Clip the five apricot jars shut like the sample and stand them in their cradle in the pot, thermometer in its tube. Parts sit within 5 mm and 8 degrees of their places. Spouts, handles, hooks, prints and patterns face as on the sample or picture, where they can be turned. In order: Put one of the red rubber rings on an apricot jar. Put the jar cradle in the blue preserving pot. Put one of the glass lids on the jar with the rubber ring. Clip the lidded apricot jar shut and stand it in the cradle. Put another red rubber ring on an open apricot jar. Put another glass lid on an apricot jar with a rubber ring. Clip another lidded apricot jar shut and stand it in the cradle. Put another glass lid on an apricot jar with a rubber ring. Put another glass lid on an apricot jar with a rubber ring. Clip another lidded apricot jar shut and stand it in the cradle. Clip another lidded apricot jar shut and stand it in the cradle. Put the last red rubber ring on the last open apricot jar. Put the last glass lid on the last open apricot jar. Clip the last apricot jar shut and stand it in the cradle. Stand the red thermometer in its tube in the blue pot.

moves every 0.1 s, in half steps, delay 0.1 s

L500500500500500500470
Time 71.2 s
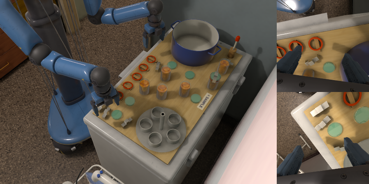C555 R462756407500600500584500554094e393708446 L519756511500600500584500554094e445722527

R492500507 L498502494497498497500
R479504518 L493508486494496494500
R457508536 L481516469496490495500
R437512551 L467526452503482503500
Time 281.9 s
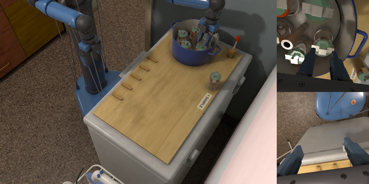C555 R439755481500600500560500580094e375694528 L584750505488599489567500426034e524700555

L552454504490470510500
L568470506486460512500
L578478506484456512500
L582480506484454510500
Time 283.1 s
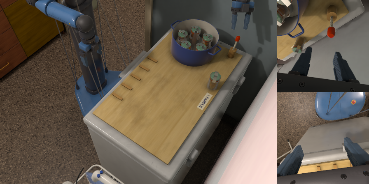C555 R439755481500600500560500580094e375694528 L628730509501586449600500502050e551682561

L504498500498498500500
hold
hold
R500500500
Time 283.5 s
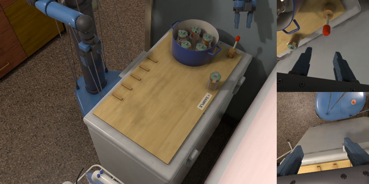C555 R439755481500600500560500580094e375694528 L630730509503585447600500506050e552681562

R500510500e500510500 L500510500e498512500
R500526500e500526500 L498526500e498528500
R500536500e500538500 L498536500e498540500
R500534500e500540500 L500534500e500540500
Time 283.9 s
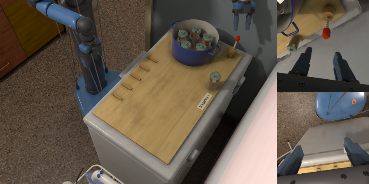C555 R439759481500600500560500580094e375697528 L630734509503585447600500506050e551684562

R500526500e500530500 L500526500e500530500
hold
L500502500
hold
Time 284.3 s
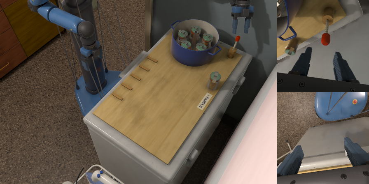C555 R439763481500600500560500580094e375703528 L630738509503585447600500506050e551690562

hold
hold
L502518500
L504536502
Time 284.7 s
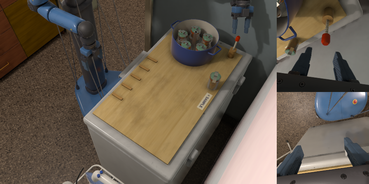C555 R439763481500600500560500580094e375703528 L630739509503585447600500506050e551690562

L504544502
L502544502
L500536502
L498522500
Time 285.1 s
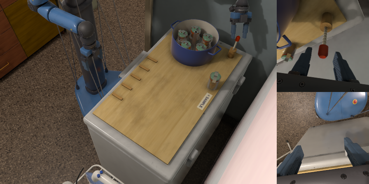C555 R439763481500600500560500580094e375703528 L631748509503585447600500506050e553688562

L500510500
hold
L500498500
hold
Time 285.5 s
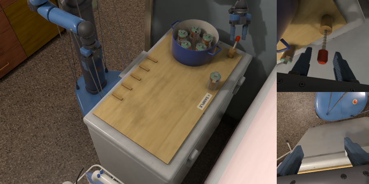C555 R439763481500600500560500580094e375703528 L631751509503585447600500506050e553688562

L500500500502500498460
L500500500502500498460
L498500500500500500460
hold
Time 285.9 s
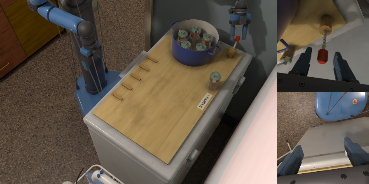C555 R439763481500600500560500580094e375703528 L631750509504585448600499506050e553688562

L500500500
L500500500500500500462
L500498500
hold
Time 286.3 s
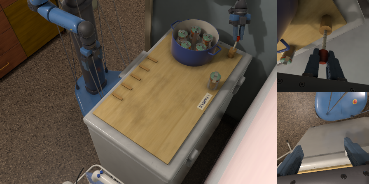C555 R439763481500600500560500580094e375703528 L631751509503585447600500506020e553688562

L500496500
L500482500
L500462500
L500434500
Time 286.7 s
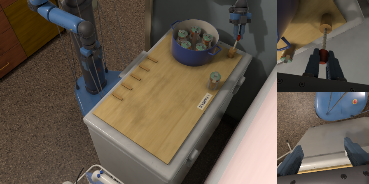C555 R439763481500600500560500580094e375703528 L631748509504585447600500506019e552688562

L498412500
L492404502500498500500
L484408504500492500500
L462422507500482502500
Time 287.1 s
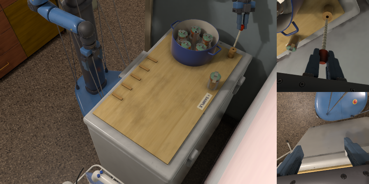C555 R439763481500600500560500580094e375703528 L630729509505585448600499508019e551690562

L440440510498474502500
L423452516498466500500
L415456519500460500500
L409466519500458502500
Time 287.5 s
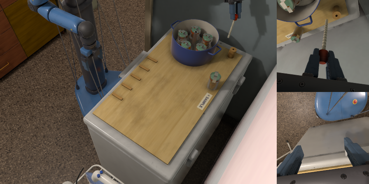C555 R439763481500600500560500580094e375703528 L616716512517585450595499530020e541700563

L405478519500456502500
L405484521500456502500
L405486521500456502500
L409490521500458500500
